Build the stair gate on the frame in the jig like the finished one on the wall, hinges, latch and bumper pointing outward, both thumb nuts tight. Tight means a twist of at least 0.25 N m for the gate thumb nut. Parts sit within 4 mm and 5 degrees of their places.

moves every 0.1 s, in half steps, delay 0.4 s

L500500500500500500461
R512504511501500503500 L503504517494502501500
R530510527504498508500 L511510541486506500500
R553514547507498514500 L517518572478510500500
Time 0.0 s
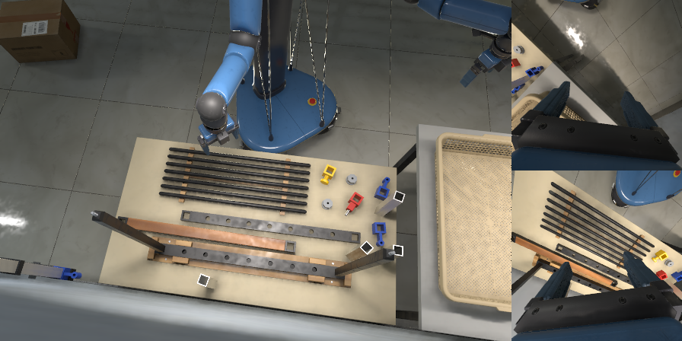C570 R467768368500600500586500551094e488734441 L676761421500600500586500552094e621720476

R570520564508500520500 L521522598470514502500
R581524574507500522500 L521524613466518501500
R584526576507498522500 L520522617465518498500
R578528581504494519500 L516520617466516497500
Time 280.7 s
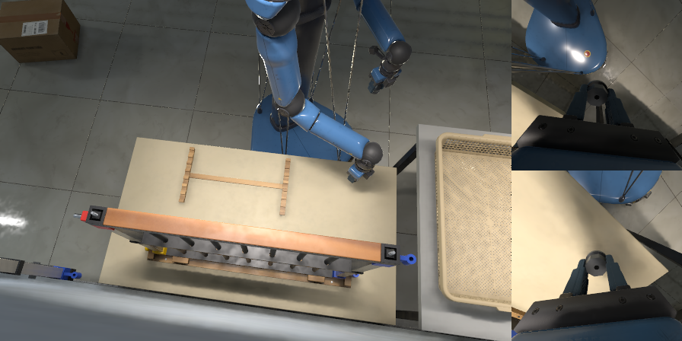C570 R590839363500600500575500567034e523759400 L611809442497600507593500537034e583738511

R500492500e500494500 L500492500e500494500
R500482500e500482500 L500482500e500482500
R500472500e500470500 L500472500e500470500
R500460500e500462500 L500460500e500462500
R500452500e499460502 L500450500e499458502
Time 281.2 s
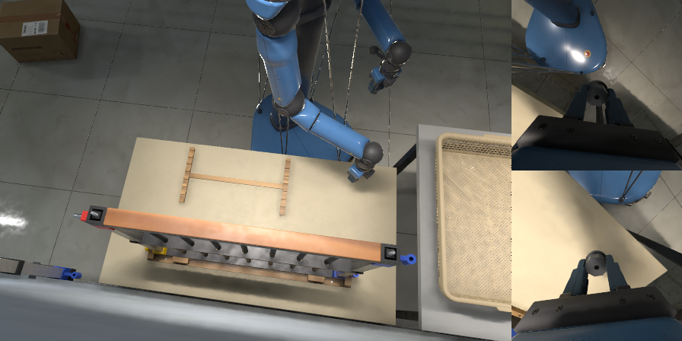C570 R590839363500600500575500567034e523759400 L611809442497600507593500536034e583738511

R500450500e497460501 L499450502e499458502
R500454500e500460500 L500456500e500460500
R500460500e500460500 L500460500e500460500
R500462500e500460500 L500460500e500460500
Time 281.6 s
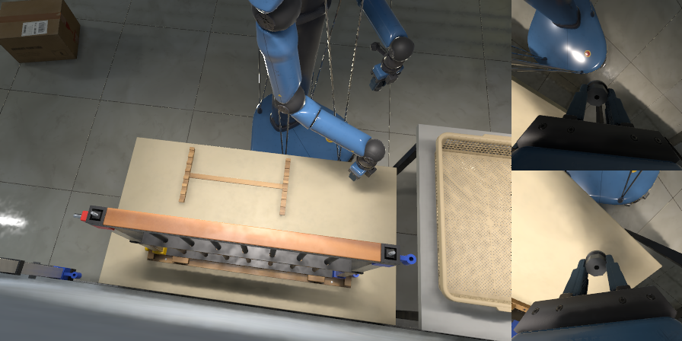C570 R590832363500600500575500567034e523751400 L611801442497600507593500536034e583730511

R500460500e500460500 L500460500e500460500
R500458500e500460500 L500460500e500460500
R499462502e500460500 L500462500e500460500
R499462502e500460500 L500460500e500460500
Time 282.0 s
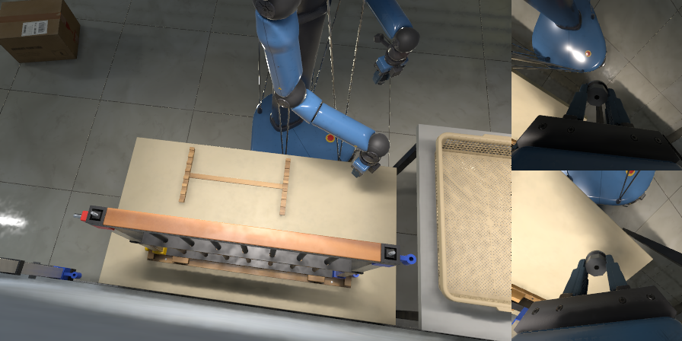C570 R590822363500600500575500567034e522742400 L611792442497600507593500536034e583721512

R500460500e500460500 L500460500e500460500
R500460500e500460500 L500460500e500460500
R500460500e500460500 L500460500e500460500
R498460499e500460500 L500460500e500460500
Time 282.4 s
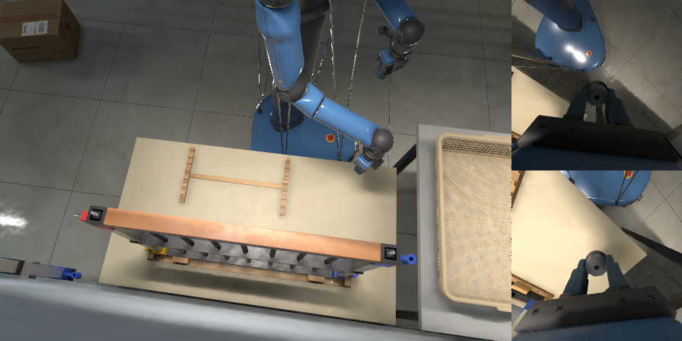C570 R590813363500600500575500567034e522733400 L611783442497600507593500536034e583712511

R498462499e501460498 L500462500e500460500
R500470500e504460498 L500470500e501462498
R502482501e504470498 L500482500e501472498
hold
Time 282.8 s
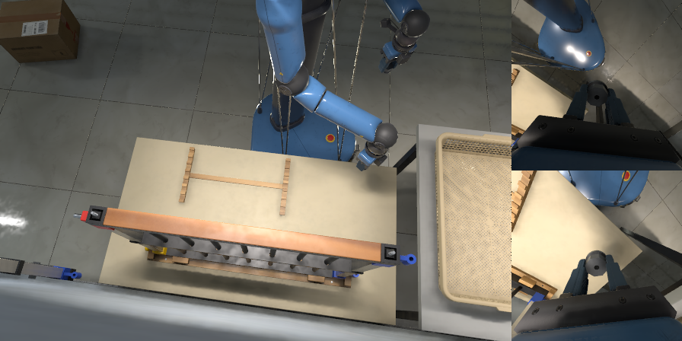C570 R590804363500600500575500567034e522724400 L611774442497600507593500536034e583703511

R500498500
hold
hold
hold
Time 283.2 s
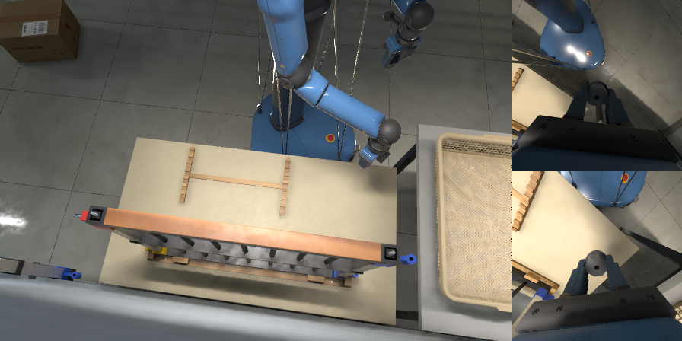C570 R590798363500600500575500567034e523718400 L611768442497600507593500536034e583697511

B500499498
B498497491
B494492479
B490487466
B487482454
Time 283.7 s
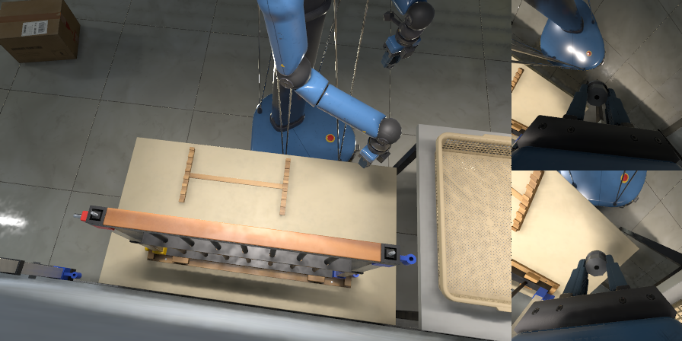C570 R590798363500600500575500567034e523718400 L611768442497600507593500536034e583697511

B485479444
B483476436
B481474431
B480473428
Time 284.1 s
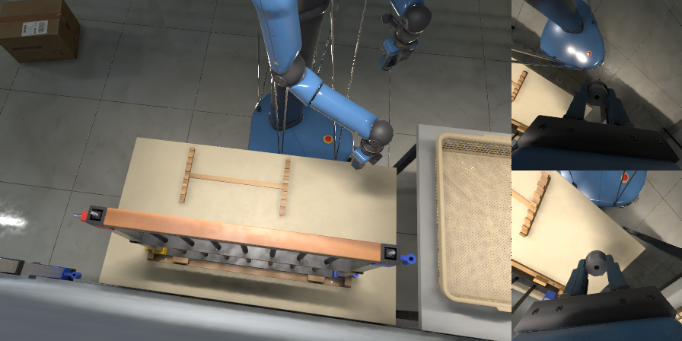C570 R579798360500600500580500560034e512718404 L606768438497600507596501529034e582697509

B480474427
B481475430
B482477435
B484479442
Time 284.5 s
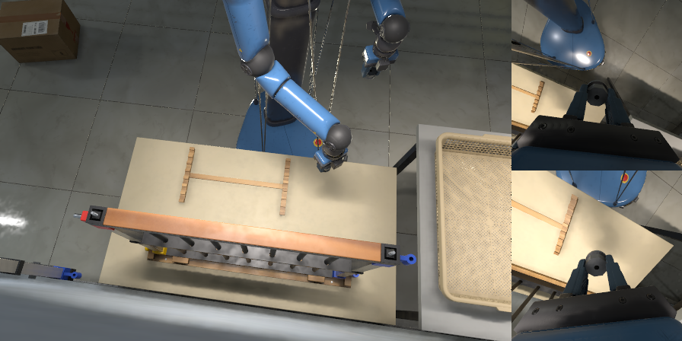C570 R546798359500600500590500543034e489718416 L588768429499600508600500509034e580697503

B487482452
B490486463
B494491475
B497496488
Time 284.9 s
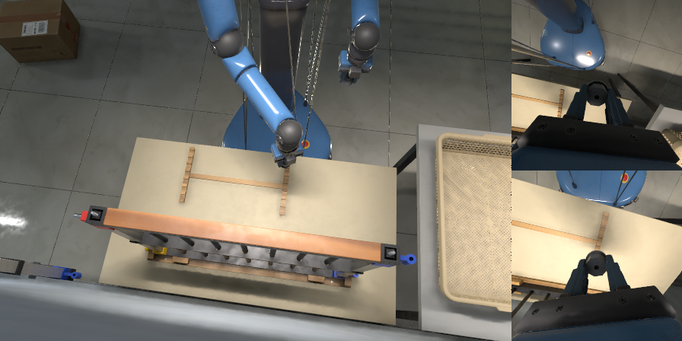C570 R513798365500600500597500523034e470718432 L569768425501600507599500488034e578697498

hold
hold
hold
hold
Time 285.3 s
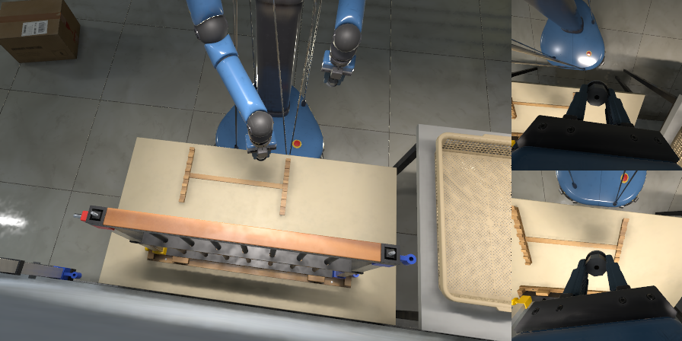C570 R498798371500600500599500513034e464718440 L560768424502600507597500477034e576697497

hold
R497478483498496499500 L497488476496488499500
R497452462495492497500 L501476445491474499500
R497430443491488496500 L505464417486464496500
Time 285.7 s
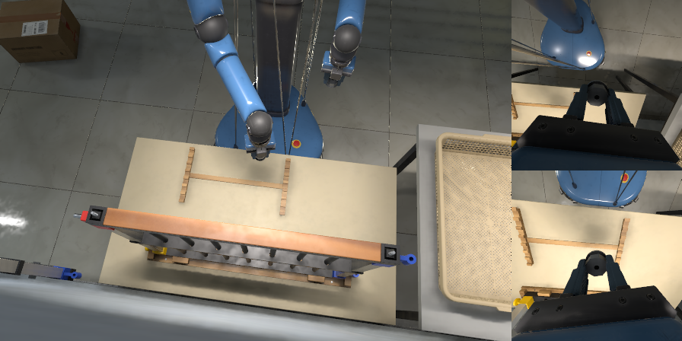C570 R499798370500600500599500513034e464718439 L561768424501600507597500477034e576697497

R496414430489482498500 L507456396482456495500
R494402426488480497500 L508450387479452498500
R491398427487480498500 L512444385478452500500
R491396431486478500500 L515442387478452500500
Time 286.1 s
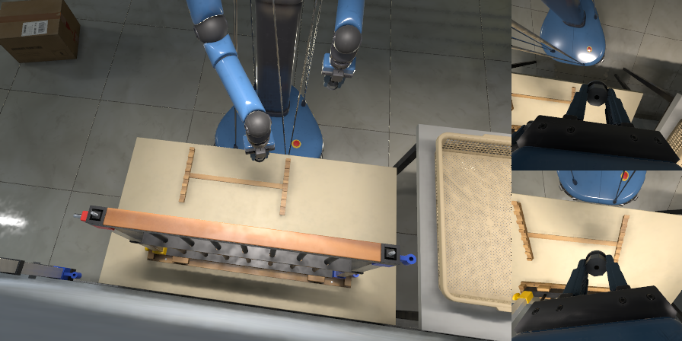C570 R498791365502600497599499517034e464718437 L560765416502600503600499491034e572702491

R490392433484476499500 L516440390476454500500
R490390436483474500500 L518438391476454500500
R490390436482474505500 L519438390476454503500
R491390438481472507500 L519438390477456506500
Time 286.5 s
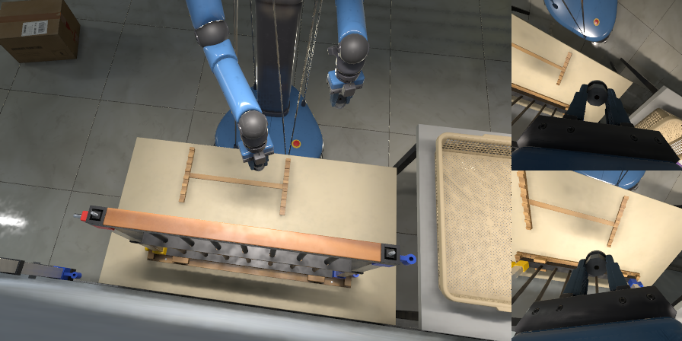C570 R496769349505599488595499532034e465716430 L563753391505599488596499528034e566712473

R488390439481470507500 L518436391478458507500
R484390441482468509500 L515434395480460508500
R482390440484466513500 L515434395480460508500
R478390439484464516500 L515434395480460508500
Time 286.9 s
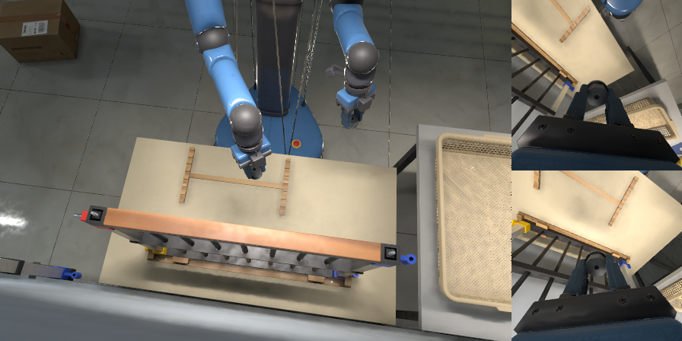C570 R494744334507597476586506551034e467712419 L567739366510596473580509559034e564719451

R472394438488462518500 L513434395482462509500
R463402434490460522500 L511434394484462513500
R450410430494458527500 L508434395486462514500
R433424431500458529500 L505434395488460514500
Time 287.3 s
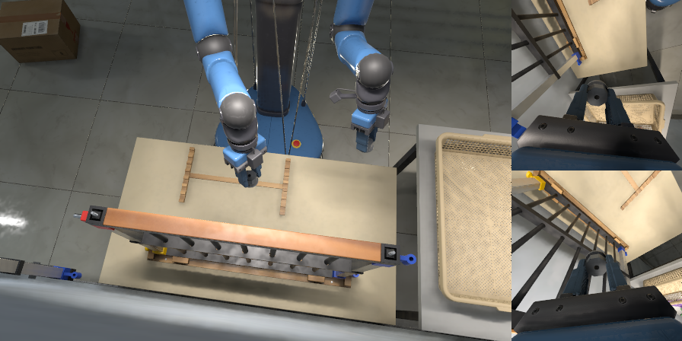C570 R490719321507593465569521569034e469705406 L571725342514591462556524579034e563718425

R416438434507458529500 L503436396490460515500
R402454441514458526500 L499436398492458519500
R391468451516460523500 L496438398495454521500
R383478462518464519500 L493440399499450523500
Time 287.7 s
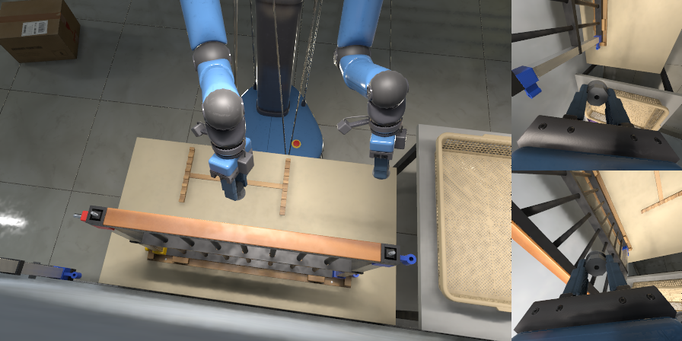C570 R481698306502592461539535585034e467691389 L573710318518589457527537589034e563711399

R380484475519466515500 L491446402499446526500
R378488488519468511500 L488456417504442527500
R377488497519468508500 L485468432507438526500
R377488504517466507500 L484478448508438527500
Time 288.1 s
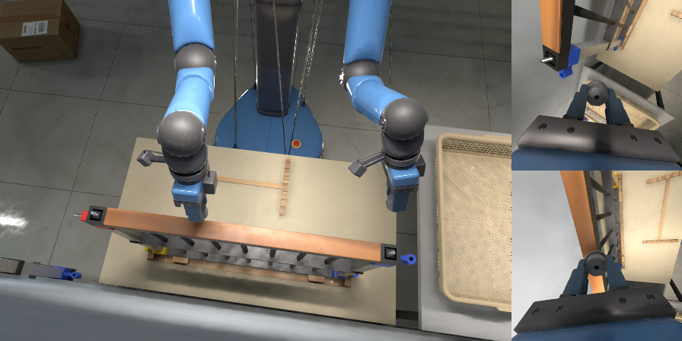C570 R458689293495596472504529596034e457675375 L573696295519590460490542590034e563694375

R380492513515464503500 L486488464508438527500
R391500523516458498500 L488498475512438525500
R406510526517454497500 L487506484513440523500
R437520523513462495500 L489512495515442520500
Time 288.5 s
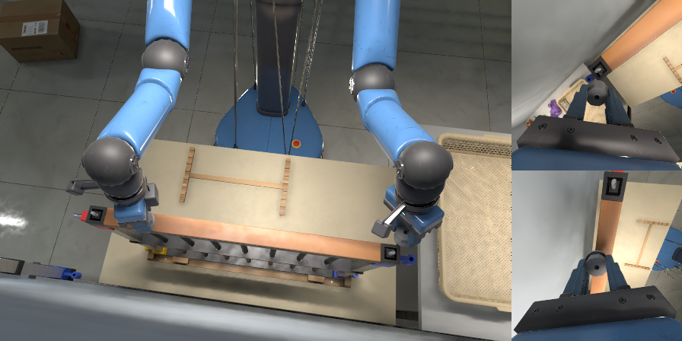C570 R431687290494599485478513597034e443662370 L571687277516595473443532575034e562673359

R469522518511472495500 L491518503517446518500
R491514511506484499500 L496516507514458514500
L500512507511470509500
L499506504507484504500
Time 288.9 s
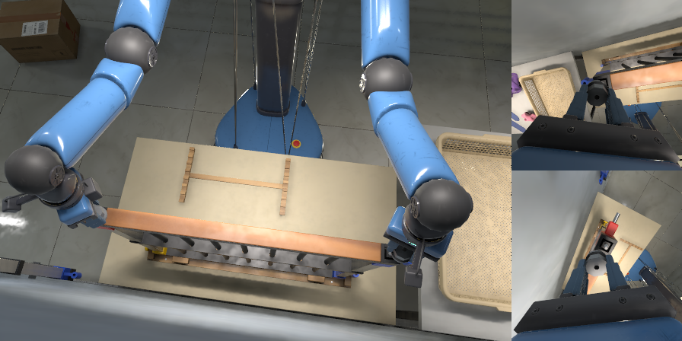C570 R408688295498600497448502586034e430652370 L568687272508599488410512542034e563658352

R502498501
L499498502
hold
hold
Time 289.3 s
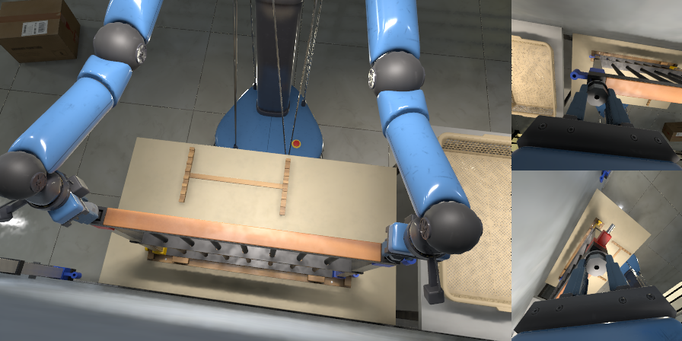C570 R405691296500600500440500580034e429652370 L566691273500600500401500515034e565652350

hold
hold
R502496501
hold
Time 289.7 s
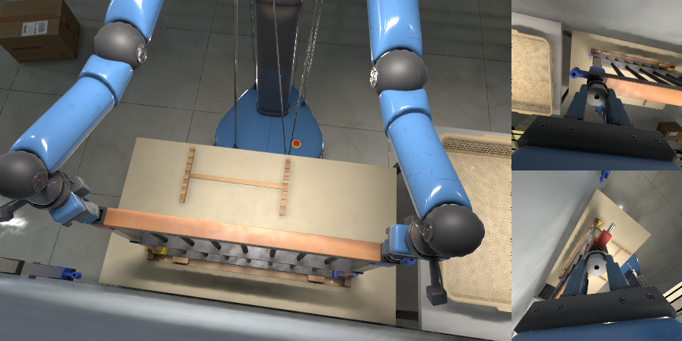C570 R405691296500600500440500580034e429652370 L566691273500600500401500514034e565652350

L500498500
hold
hold
R503502499 L502500501
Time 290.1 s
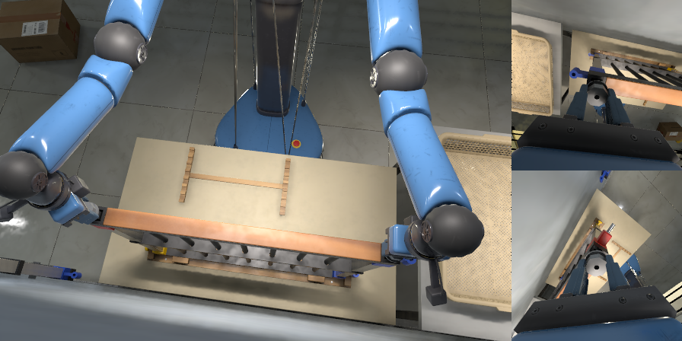C570 R405691296500600500440500580034e429652370 L566691273500600500401500514034e565652350

R507506500 L503504499499500502500
R506506502 L503506499
R503506502 L502508501
R502508501 L502508501
